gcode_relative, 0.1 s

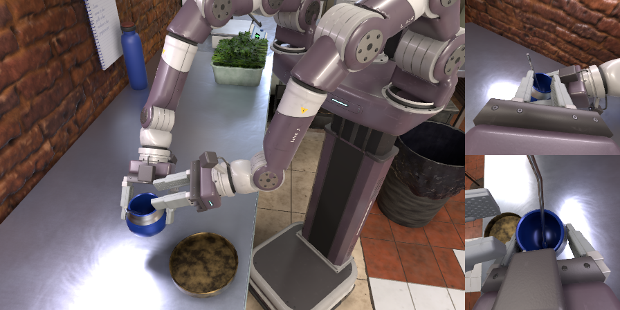R 634 -32 115, 46 49 -74, 73 -68 0, 91. L 609 4 200, 79 -54 -27, -52 -84 15, 36. Camera 760 445 667, -47 -62 -63, -80 60 1

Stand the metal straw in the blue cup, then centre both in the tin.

T1 G91 G1 X-3.1 Y4.0 Z-0.8 A0.0 B0.0 C0.0 S76.0
T2 G91 G1 X-4.8 Y11.8 Z17.8 A1.4 B1.8 C0.6 S36.5
